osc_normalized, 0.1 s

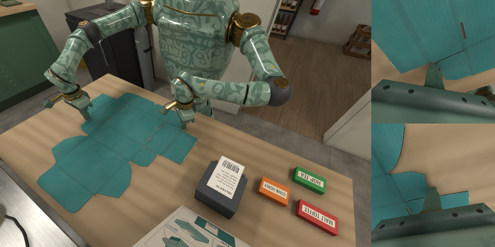R 606 -217 13, -2 -2 -100, 1 -100 2, 0. L 429 169 13, 0 -1 -100, -62 -78 0, 0. Base. Camera 829 408 550, -58 -33 -74, -52 86 2

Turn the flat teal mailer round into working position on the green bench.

[0.000, 0.001, 0.054, 0.000, 0.000, 0.000, 0.99, 0.001, -0.002, 0.051, 0.000, 0.000, 0.000, 1.00, 0.000, 0.000, 0.000]
